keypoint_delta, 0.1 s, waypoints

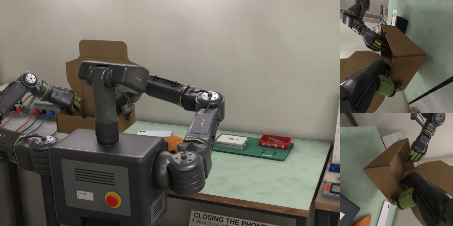R -192 667 1893, 18 84 52, -94 0 34, 5, tips 15 35 124, 20 55 126, 4 55 125, -12 55 122, -28 52 109. L -405 665 1969, 23 72 66, -94 0 33, 5, tips 15 -34 124, 21 -54 126, 3 -55 125, -12 -55 122, -28 -50 109. Base. Camera 1607, -1 33 94, 100 3 0

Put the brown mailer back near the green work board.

R564480472496499501505500497t501513495i500492496m500495498r500496498l502499500 L562479473506501498497500502t501487496i499510496m500504498r500505499l500500500 B500500500
